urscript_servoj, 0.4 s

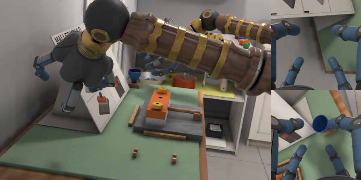R joints 26 6 -10 88 39 -58 127, 758 -292 119, 69 34 -64, -56 -30 -77, 77, tips 0 -48 179, 48 0 179, 0 48 179, -48 0 179. L joints 26 8 -6 96 42 -76 13, 731 284 191, 59 -47 -65, -76 -60 -25, 99, tips 0 59 179, 59 0 179, 0 -59 179, -59 0 179. Torso joints 578. Camera 249 994 470, 38 -87 -32, -90 -42 8
servoj([0.4585, 0.1043, -0.1791, 1.5359, 0.6750, -1.0148, 2.2107]) # right
rq_move(155) # right
set_thumb([0.000, -0.048, 0.179]) # right
set_index([0.048, 0.000, 0.179]) # right
set_middle([0.000, 0.048, 0.179]) # right
set_ring([-0.048, 0.000, 0.179]) # right
servoj([0.4537, 0.1353, -0.1128, 1.6804, 0.7399, -1.3348, 0.2184]) # left
rq_move(126) # left
set_thumb([0.000, 0.059, 0.179]) # left
set_index([0.059, 0.000, 0.179]) # left
set_middle([0.000, -0.059, 0.179]) # left
set_ring([-0.059, 0.000, 0.179]) # left
set_torso([0.578])

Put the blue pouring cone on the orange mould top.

servoj([0.4638, 0.1272, -0.1692, 1.5062, 0.6953, -1.0131, 2.2196]) # right
set_thumb([0.000, -0.049, 0.179]) # right
set_index([0.049, 0.000, 0.179]) # right
set_middle([0.000, 0.049, 0.179]) # right
servoj([0.4540, 0.1344, -0.1125, 1.6817, 0.7402, -1.3355, 0.2182]) # left
set_middle([0.001, -0.060, 0.179]) # left
